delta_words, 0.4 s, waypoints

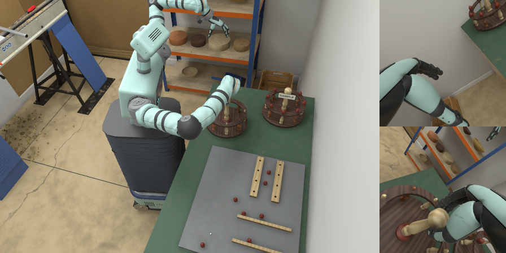R 107 968 1009, 1 100 -2, 10 2 99, 31, tips 12 18 104, 20 61 105, 5 62 105. L 93 867 1438, 0 100 0, -99 0 10, 81, tips 13 10 103, 18 -89 104, 3 -90 105. Base. Camera 2014, -6 75 66, 100 8 0

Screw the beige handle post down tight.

R left 1 tipaway 1 cw 21 close 18t502515497i499493499m500493498 L left 1 tipaway 0
